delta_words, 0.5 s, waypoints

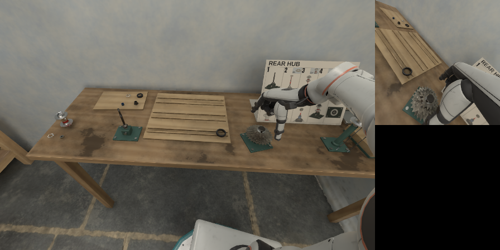R 320 477 472, -1 100 1, -30 -1 95, 99, tips 21 -16 175, 21 147 177, 8 61 106, -14 57 94, -30 55 85. Base. Camera 604, 0 72 69, 100 0 0

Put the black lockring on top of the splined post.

R left 46 down 2 away 9 cw 5 close 32t500525501i500479501m500500500r500500500l500500500 B500500500
